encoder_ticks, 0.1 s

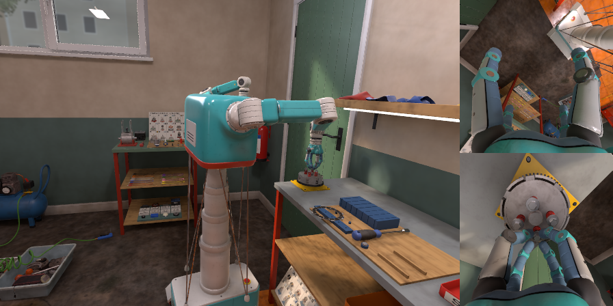R joints 92 27 -98 70 -77 69 164, 523 -84 102, -1 0 -100, 27 96 -1, 16, tips 0 -15 124, 15 0 124, 0 15 123, -15 0 123. L joints 52 93 -20 129 -65 106 -34, 299 363 330, 0 0 -100, 0 -100 0, 126, tips 0 73 123, 73 0 123, 0 -73 123, -73 0 123. Torso joints 469. Base. Camera -366 -1096 482, 36 90 -24, 93 -36 3
3096,2355,935,2847,1170,2830,3912,16,0,-15,124,15,0,124,0,15,123,-15,0,123,2643,3108,1818,3520,1312,3254,1665,126,0,73,123,73,0,123,0,-73,123,-73,0,123,469,0,0,2048

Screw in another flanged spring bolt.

3102,2365,946,2861,1168,2842,3805,17,0,-15,123,15,0,124,0,15,123,-15,0,123,2643,3108,1818,3520,1312,3254,1665,126,0,73,123,73,0,123,0,-73,123,-73,0,123,469,0,0,2048
